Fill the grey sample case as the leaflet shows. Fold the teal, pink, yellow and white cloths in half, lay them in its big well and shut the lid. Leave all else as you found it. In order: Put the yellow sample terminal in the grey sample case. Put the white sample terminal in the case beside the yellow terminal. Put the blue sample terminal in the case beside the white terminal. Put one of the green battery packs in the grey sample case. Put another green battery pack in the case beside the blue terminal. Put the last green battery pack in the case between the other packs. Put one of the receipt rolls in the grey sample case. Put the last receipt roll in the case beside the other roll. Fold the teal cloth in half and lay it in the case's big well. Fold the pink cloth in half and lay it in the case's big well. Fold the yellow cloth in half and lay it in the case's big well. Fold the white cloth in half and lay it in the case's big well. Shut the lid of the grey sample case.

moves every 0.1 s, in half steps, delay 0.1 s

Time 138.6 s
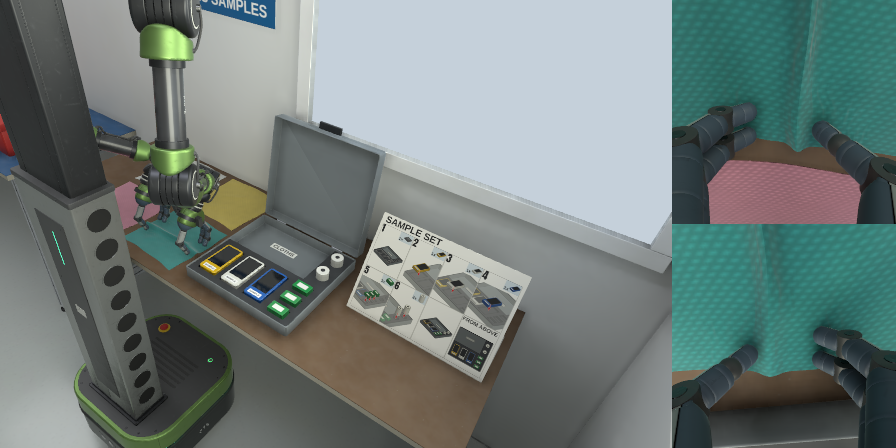C536 R404739538500600501557499582047t500469646i512533647m488532647e417642476 L363740567501600501443502418047t500533645i512469647m488469646e300643557

Rt500504499i500496499m500496499 Lt500491498i500507499m500506499
Rt500506499i500495499m500495499 Lt500491498i500507499m500507499
Rt500509498i500493498m500492498 Lt500488497i500510498m500511498
Rt500513497i500491498m500489498 Lt500491498m500512498
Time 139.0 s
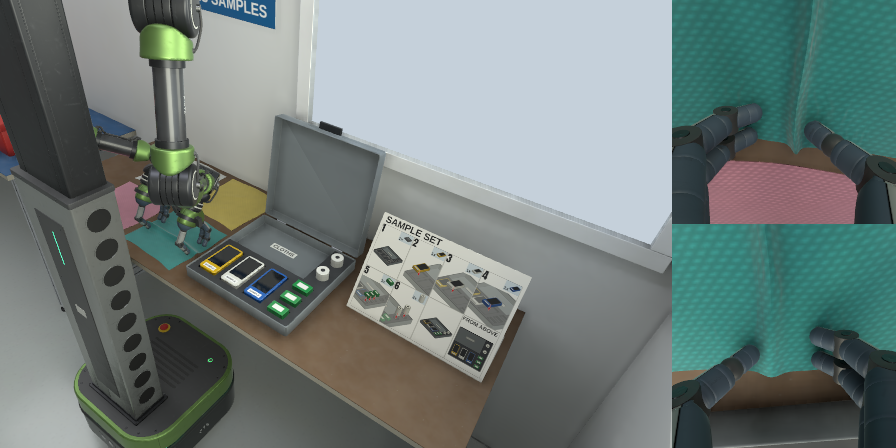C536 R404740537500600501557499582042t500471645i512529646m488530646e417642476 L363740567501600502443502418036t500525643i512474646m488470646e300643557

Rt500515496i500490498m500488498 Li500506499
Rt500512497i500491499m500490498 Lt500498501i500503500m500506500
Rt500505500i500495500m500493500 Lt500501502i500501501
Rt500501501 Lt500502502i500500501m500502501
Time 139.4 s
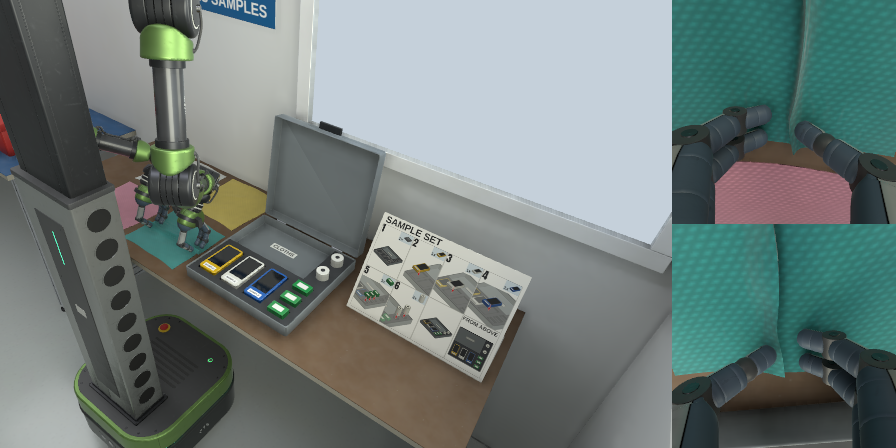C536 R404740537501600501557499582016t500486641i512518644m488518644e417642476 L363740567501600501443502418021t500518643i512481644m488479645e300643557

R499500498t500498502i500500501m500499501
Rt500498502i500501501m500500501 Li500500501
Rt500495502i500502501m500502501 Lt500502501
Rt500494503i500502502m500503502 Lt500499500i500502500m500504500
Lt500496499i500504499m500506499
